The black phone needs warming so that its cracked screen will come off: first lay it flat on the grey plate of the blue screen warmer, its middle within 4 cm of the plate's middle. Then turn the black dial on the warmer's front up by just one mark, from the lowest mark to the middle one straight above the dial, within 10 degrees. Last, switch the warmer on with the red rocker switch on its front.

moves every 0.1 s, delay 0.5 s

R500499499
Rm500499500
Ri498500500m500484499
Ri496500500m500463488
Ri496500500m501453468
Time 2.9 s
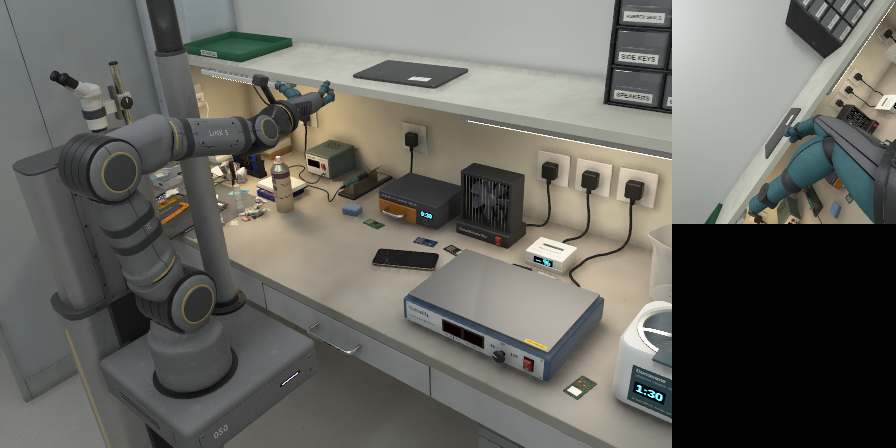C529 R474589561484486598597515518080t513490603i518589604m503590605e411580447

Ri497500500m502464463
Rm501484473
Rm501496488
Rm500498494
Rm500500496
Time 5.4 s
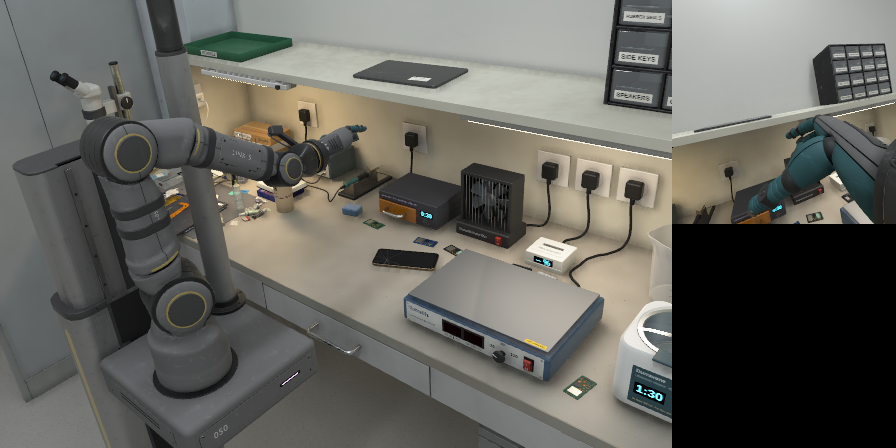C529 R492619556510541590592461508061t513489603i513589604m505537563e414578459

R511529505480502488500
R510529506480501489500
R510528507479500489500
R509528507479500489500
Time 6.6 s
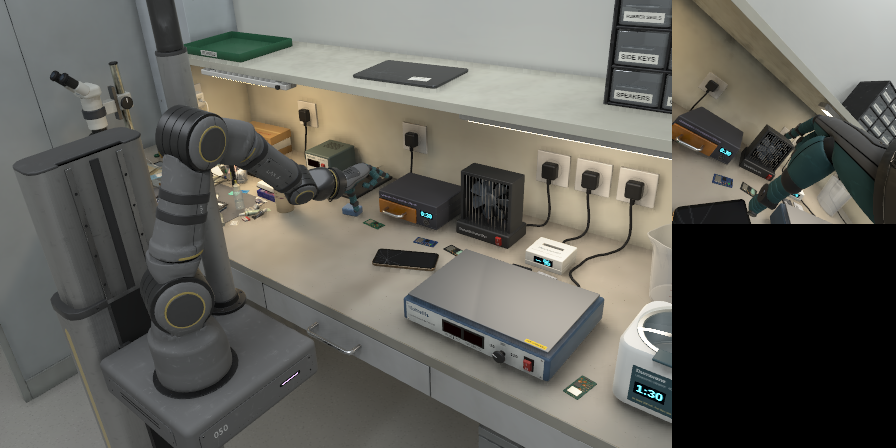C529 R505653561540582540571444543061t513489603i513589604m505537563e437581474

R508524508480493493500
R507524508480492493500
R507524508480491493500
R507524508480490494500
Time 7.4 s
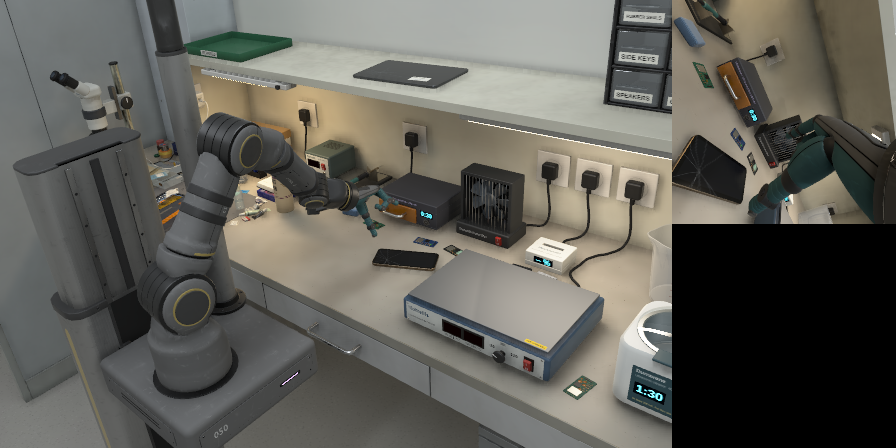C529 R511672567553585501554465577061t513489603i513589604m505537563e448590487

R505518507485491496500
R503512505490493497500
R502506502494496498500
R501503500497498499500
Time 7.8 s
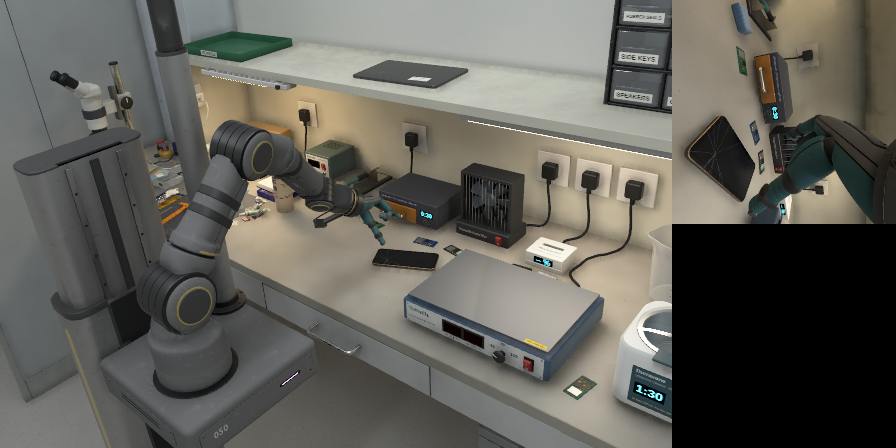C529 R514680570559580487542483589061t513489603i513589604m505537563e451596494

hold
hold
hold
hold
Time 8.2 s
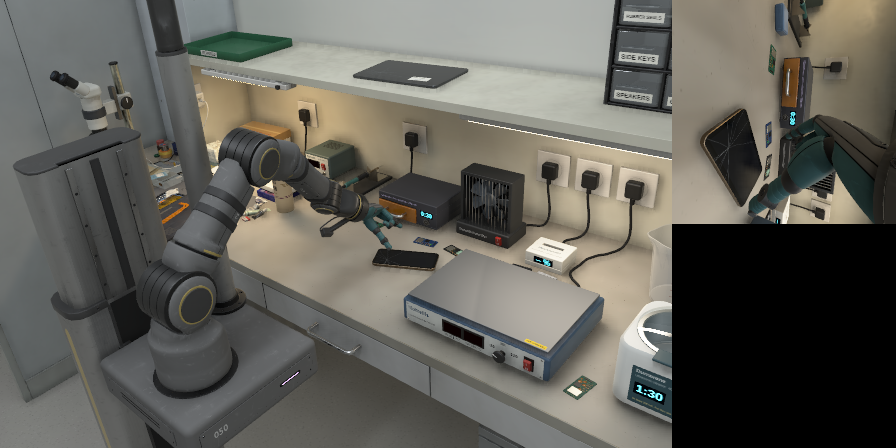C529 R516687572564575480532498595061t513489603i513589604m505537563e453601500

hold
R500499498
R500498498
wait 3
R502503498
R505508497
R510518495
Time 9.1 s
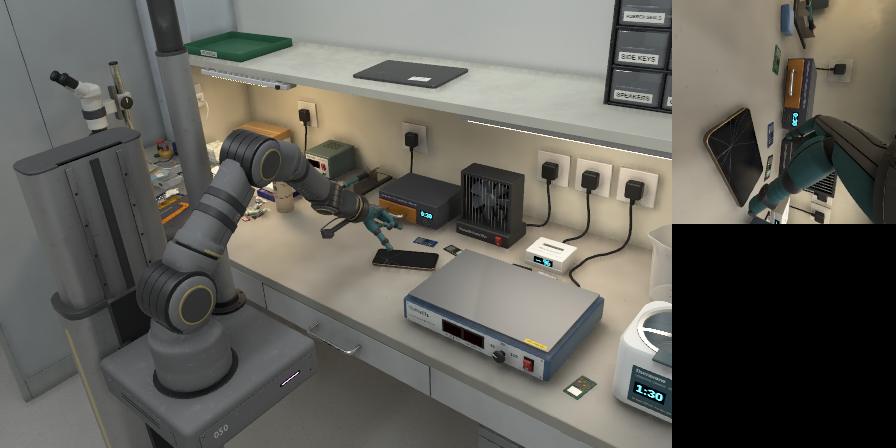C529 R516687572564574479531500595061t513489603i513589604m505537563e453602500

R513525494
R513528495
R510527496
R505522497
R502515498
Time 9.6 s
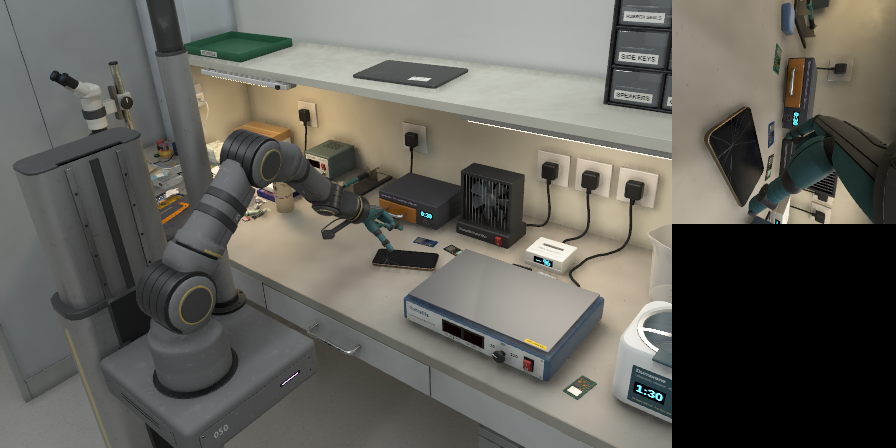C529 R517688572564574479531500595061t513489603i513589604m505537563e453602500

R500508499
hold
hold
Rt501503501i500498501
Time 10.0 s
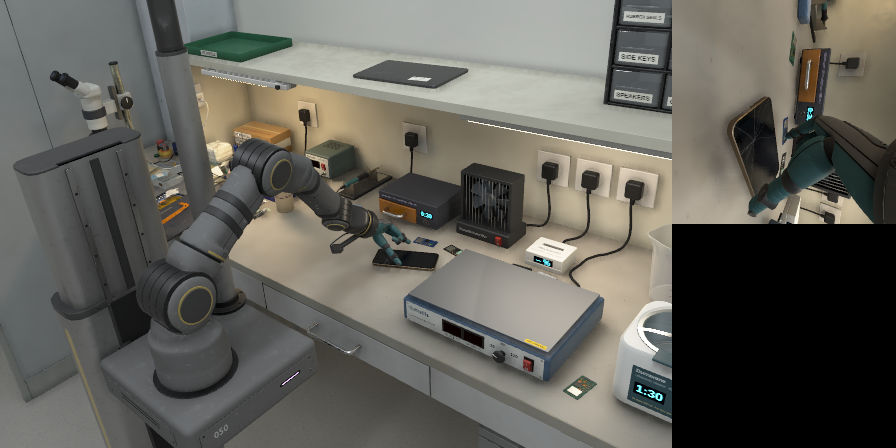C529 R521698570564574479531500595061t513489603i513589604m505537563e457608503

Rt501508501i500492501
Rt501512501i500489501
Rt501512501i500488501
Rt501507500i500502499
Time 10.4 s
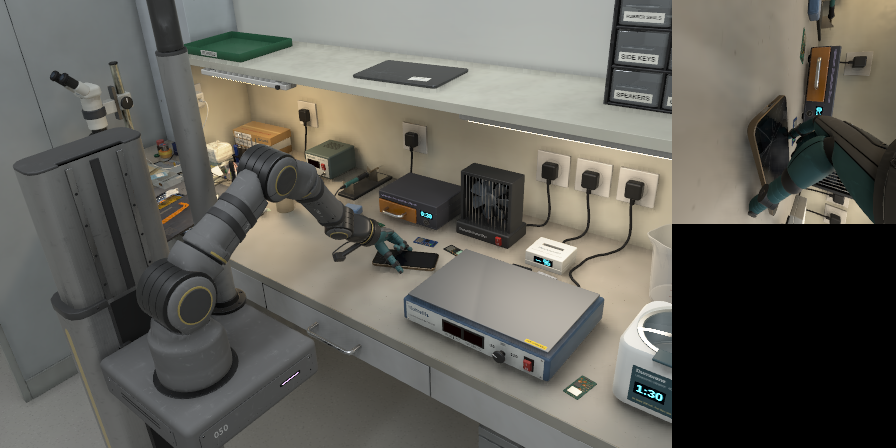C529 R521702570564574479531500595061t512489603i513589604m505537563e459611504

Rt501503500i501501500
Rt502510501i501492501m500500499
Rt502517501i501482502m500500497
Rt503523500i502477501
Rm500500497
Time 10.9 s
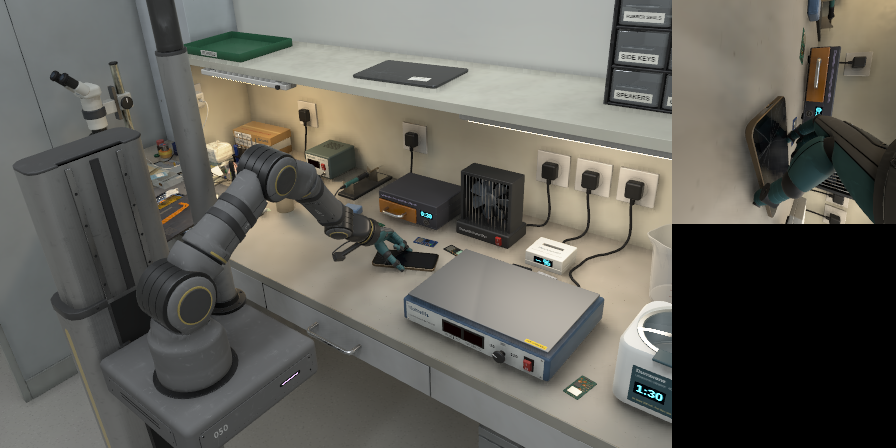C529 R521702570564574479531500595048t511498604i512580605m505537563e459611504

Rt503523499i502478500m500500497
hold
Rm500500497
hold
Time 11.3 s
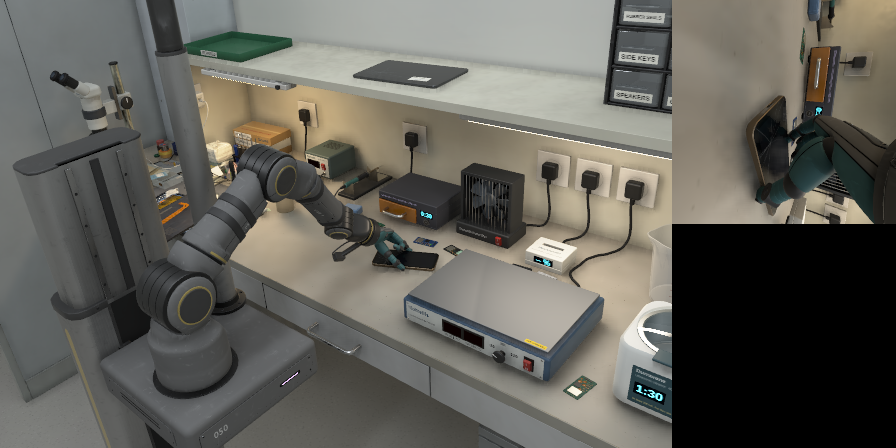C529 R521702570564574479531500595045t511501604i512580605m505537561e459611504

R501500498
R501497498m500500498
R501492498
R501484497
R502475496m500501498
R503470494
R505468493
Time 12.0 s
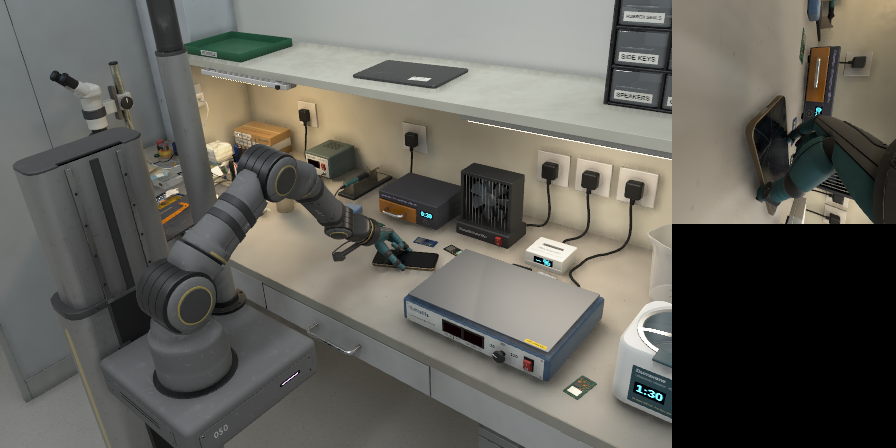C529 R521701570564574479531500595044t511501604i512580605m505537556e459611504

R504474494
R503482496
R501490498
R500495498t500523499
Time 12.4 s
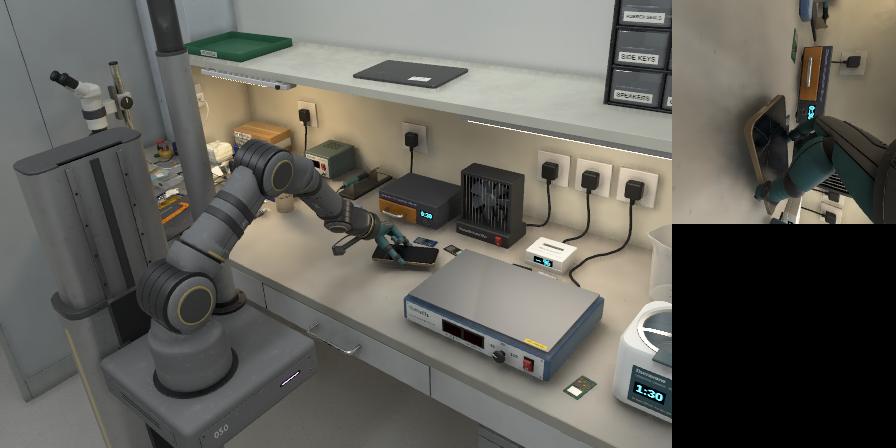C529 R522696569564574480531500595045t513501604i513580605m505537554e457608502

R500497498
hold
hold
hold
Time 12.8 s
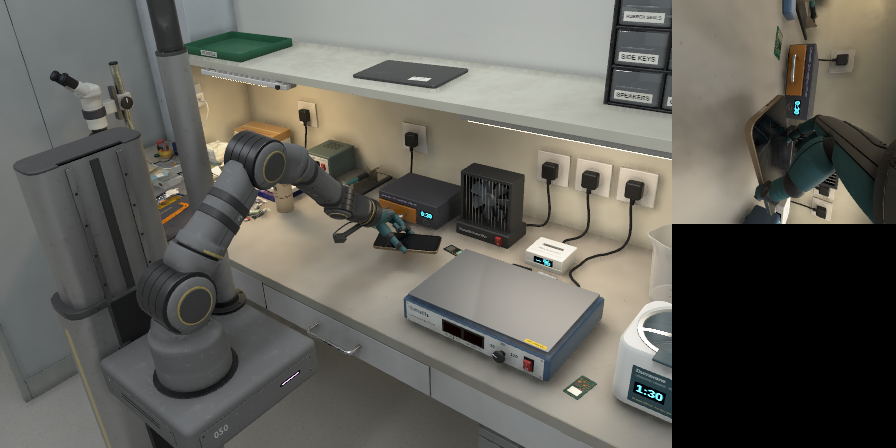C529 R523688568564574480531500595045t513501604i513580605m505538553e455602499

R501494498
R502488497500501500500
R504477493500502500500
R507469489500504500500
R515462479500506500500
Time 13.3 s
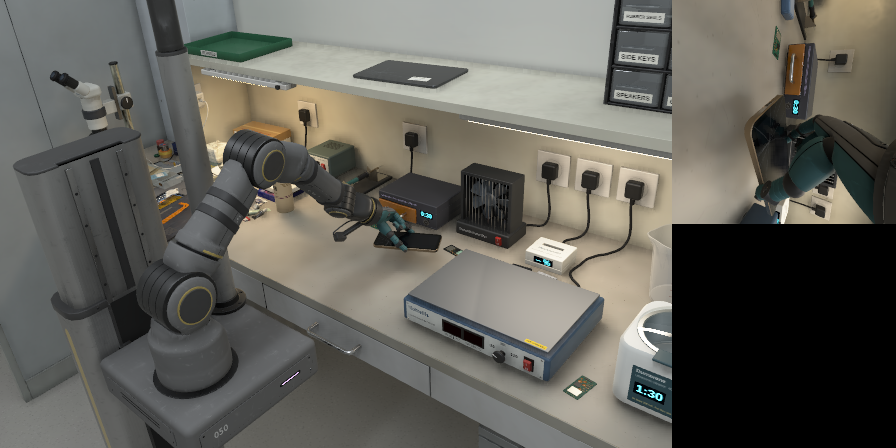C529 R523687567564574479531500595045t512501604i513580605m505538553e455602498

R522461470500508500500t499522499
R530468461500510500500
R534479455500510500500
R537490452500510500500
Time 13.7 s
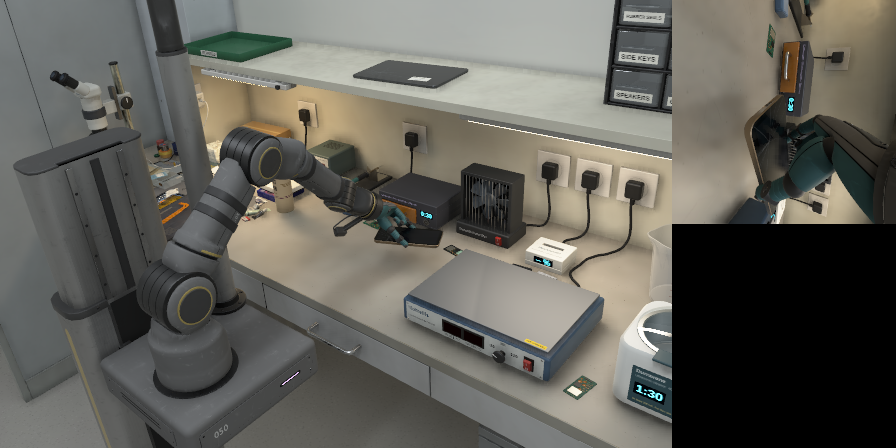C529 R524682566564574478532500595045t512501604i513580605m505538553e454600497

R538496450500510500500
R538499449500511500500
R538500449500511500500e508501492
R538501450500510500500
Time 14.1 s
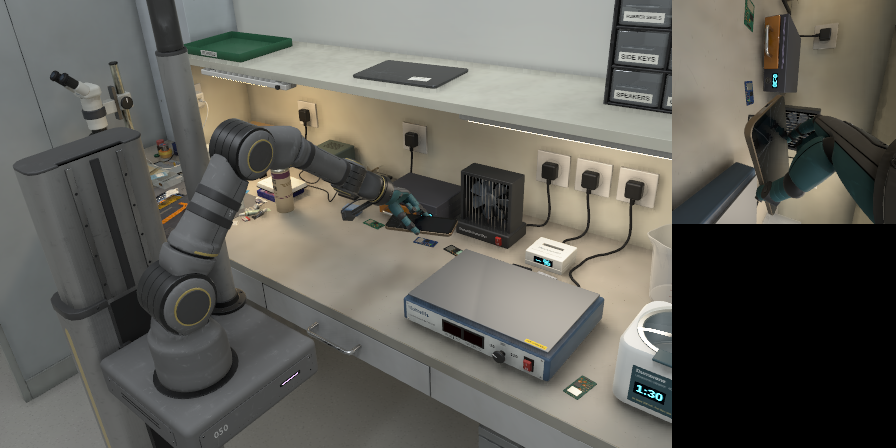C529 R532670555561574472542500591045t511501604i513580605m505538553e452594490

R538502450500510499500
R537506451500510499500
R535513453500509500500
R528521462500507500500
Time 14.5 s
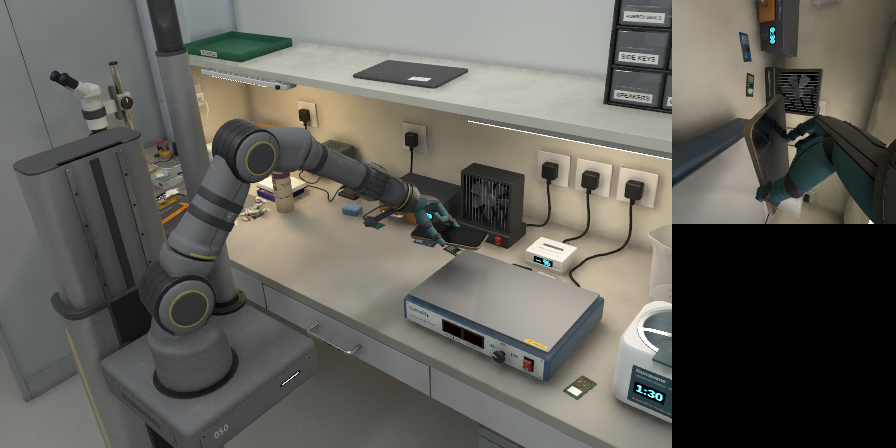C529 R545668536557574464553500585045t511501604i513580605m505538553e454592485

R521527471
R512526483500502500500
R506522490500501500500
R502516495
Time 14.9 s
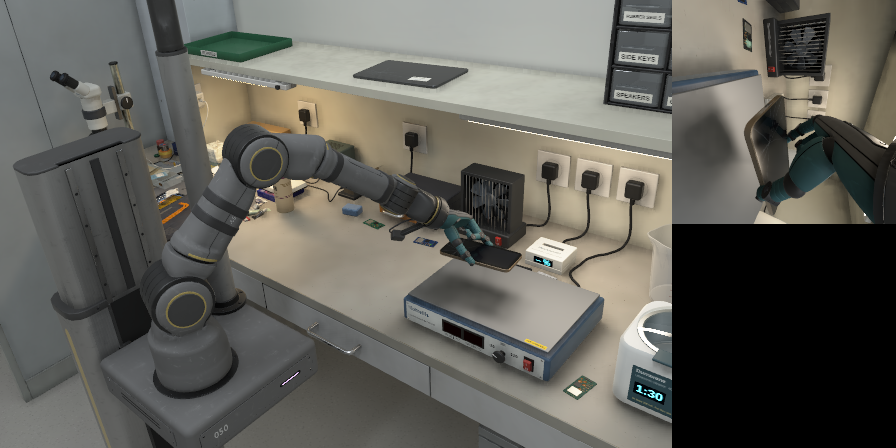C529 R557670518552574458563500577045t511501604i513580605m505538553e458594482

R500511498
R500506500t502522499i501478500
R500503500
hold
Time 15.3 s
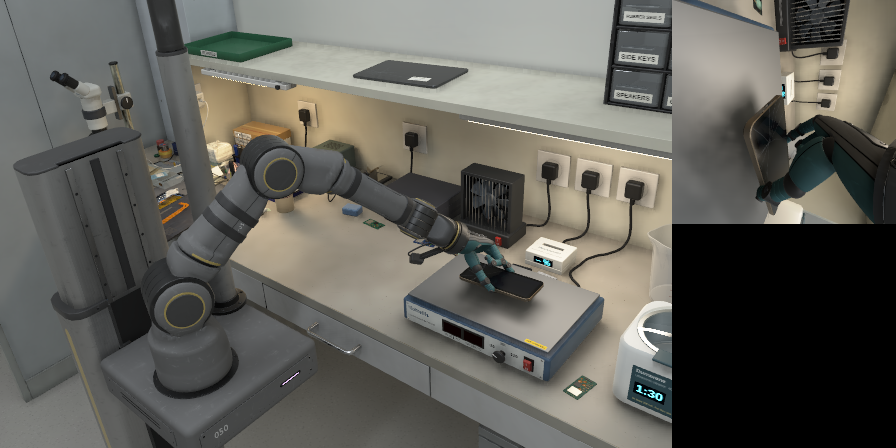C529 R564680508550574455567500574045t511501604i513580605m505538553e464599482

hold
hold
R499499499t500511500i500489501
Rt499500500i500500501
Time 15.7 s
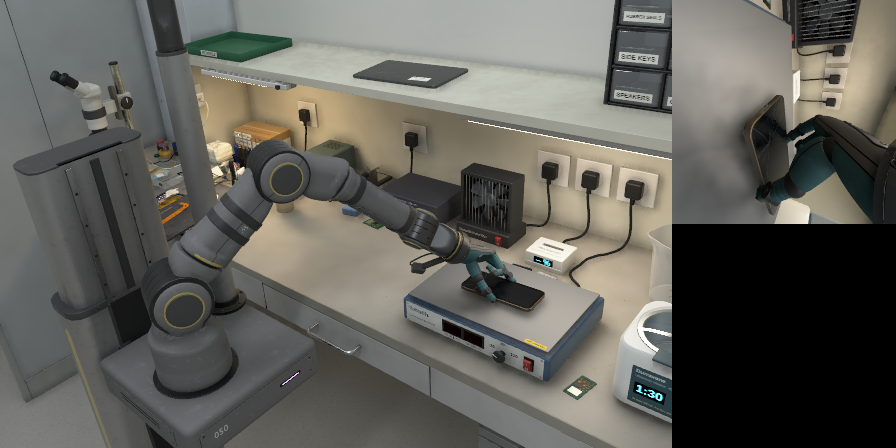C529 R565684507550574454567500574045t511501604i513580605m505538553e466601482

Rt500499500i500501500
Rt500499500i500501500
Rt500498500i500501500
Rt500498500i500502500
Rt500491499i500506498m500499503
Rt501492499i500506498m500500505
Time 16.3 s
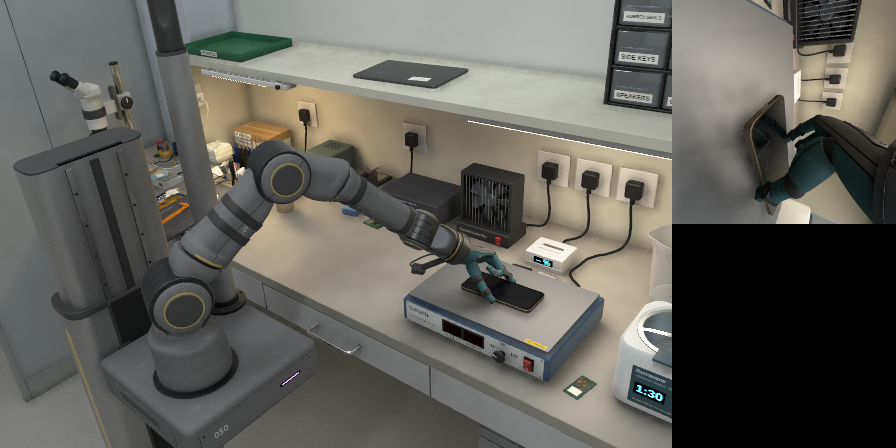C529 R564684507550574455567500574046t512500604i513581606m505538553e467601482

Rm500500505
Rm500500505
Rm500499504
Rm500499504
hold
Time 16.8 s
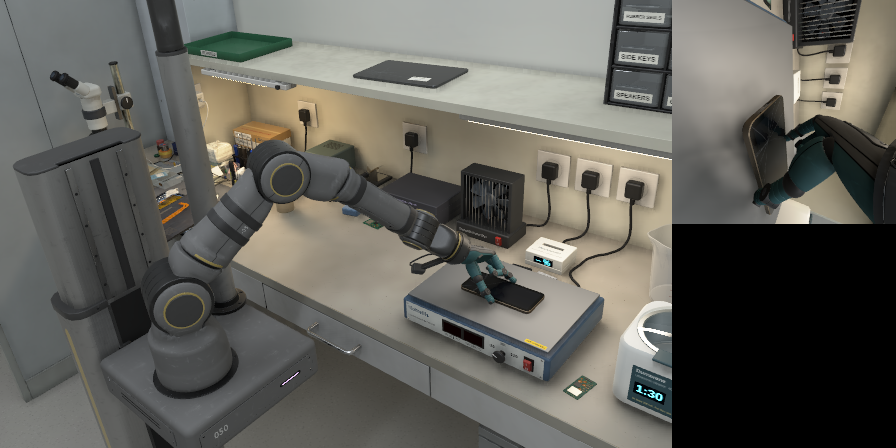C529 R564684507550574455567500574053t512495604i513584605m505538553e467601482

hold
hold
hold
R500498499
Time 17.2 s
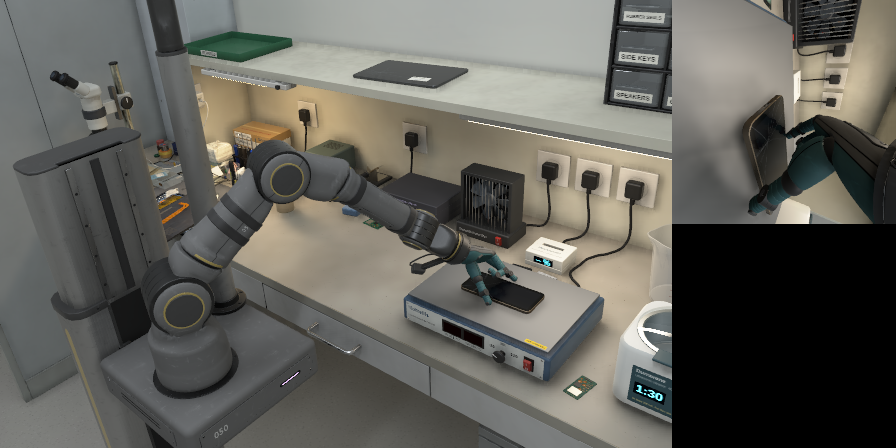C529 R564684507550574455567500574060t513490603i513589604m505537560e467601482

R500494499
R498488500
R495481503
R491476506
R489474508
R489478507
R491485506
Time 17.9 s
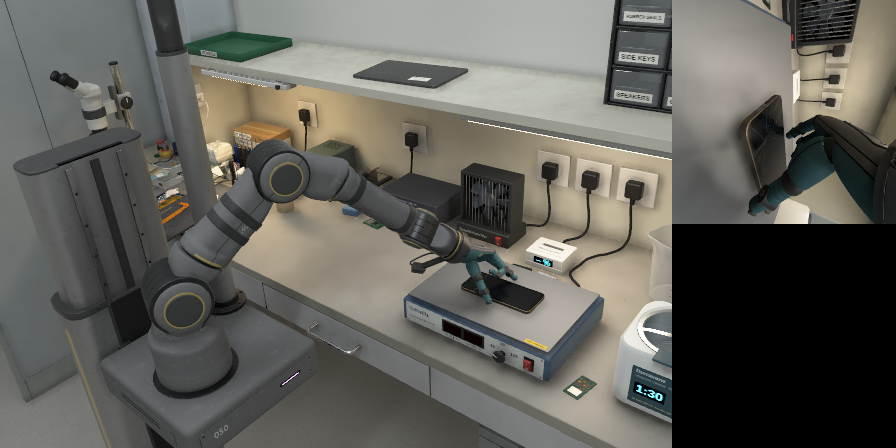C529 R564683507550574455567500574060t513490603i513589604m505536562e466601482

R495491503
hold
R499498500
R499499499
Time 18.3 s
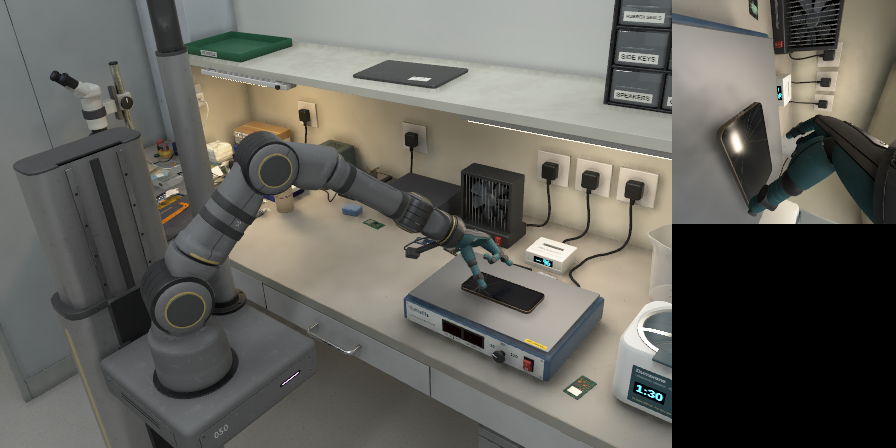C529 R562675510550574455567500574060t513490603i513589604m505536562e462597482

hold
hold
hold
hold
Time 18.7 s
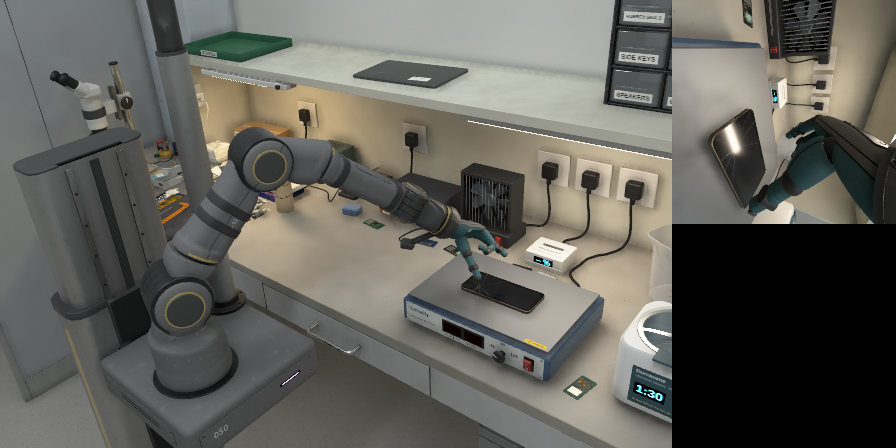C529 R560672511550574455567500574060t513490603i513589604m505536562e460595481

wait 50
Rm500500501
Ri502500500m500501510
Ri504500500m499512529
Ri506500501m499531539
Rm500549531
Rm501538515
Rm501524502
Rm501511499
hold
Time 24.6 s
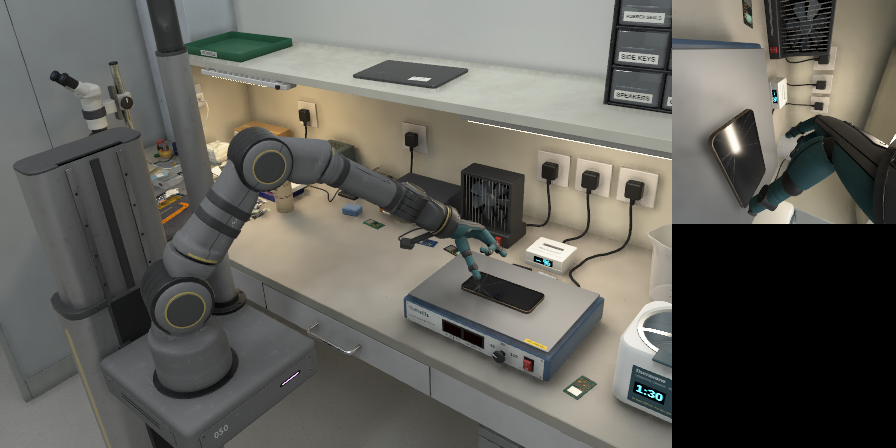C529 R560672511550574455567500574061t513490603i515589604m505537574e460595481

hold
Rm500501500
R500499498
R499499494502501499500
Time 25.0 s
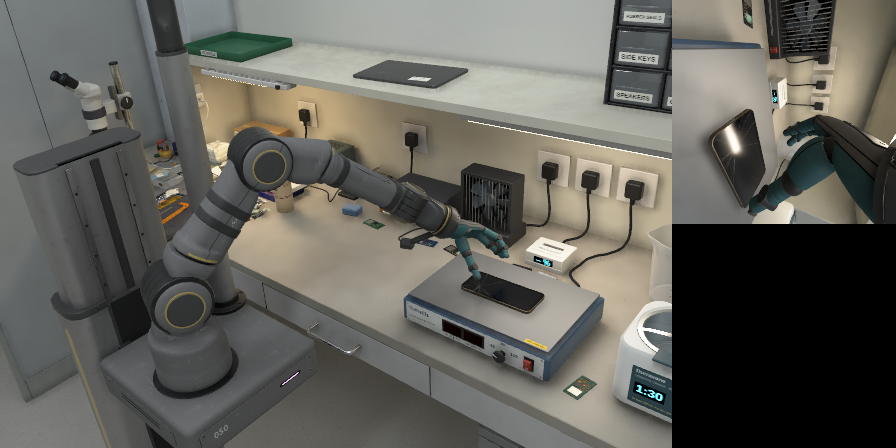C529 R560672511550574455567500574080t513490603i520589604m505583606e460595481

R498499488506503498500t500502500i500498500m500498500
R496499480510507496500e491493498
R494499472514509495500t500503501i500497501m500496500e493490488
R493500468517511494500
R493499466519511494500t500503501i500497501m500497500
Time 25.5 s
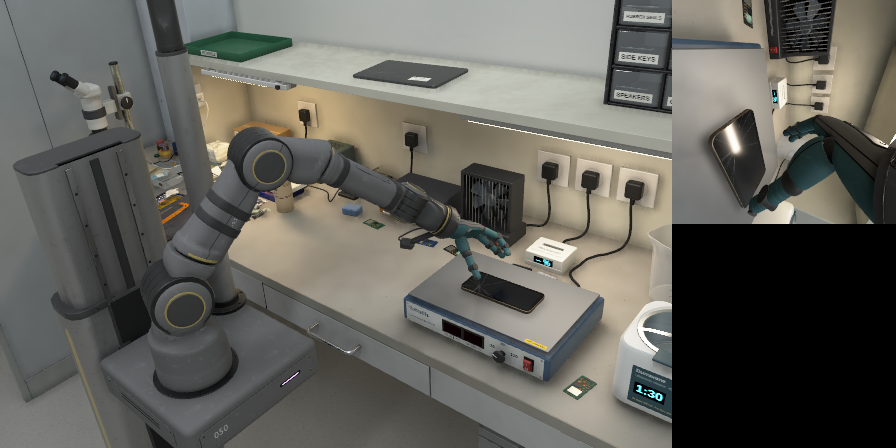C529 R560672511550574455567500574080t513490603i520589604m505590605e460595481

R493499467520511493500
R493499467520511493500t500503500i501497500m500497500
R493499467520511493500t500505501i500499500
R493499467520511494500t500501500i500501499m500499500
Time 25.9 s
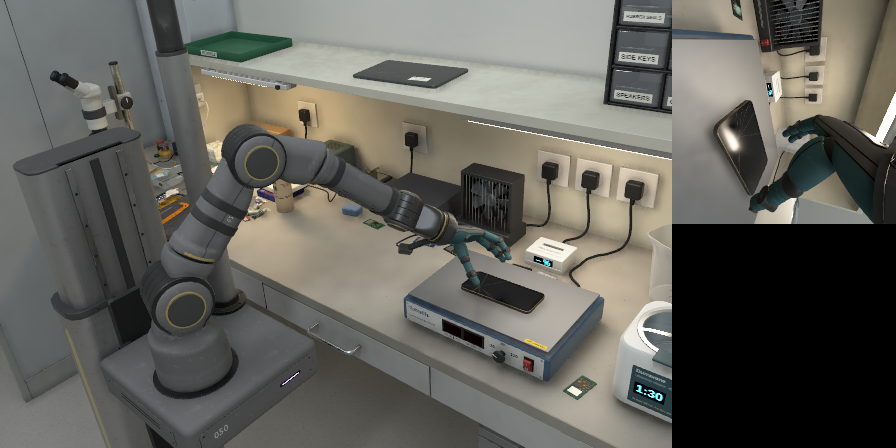C529 R558672506550576459572490569080t513492603i519587605m505587605e458592480

R492500467519511494500t500502500i500501500m500498500
R492500467519512494500t500507501i500497501m500496501
R493499466519512493500t500502500i500496500m500496500
R493500466520512493500t500502500i500498500m500498500
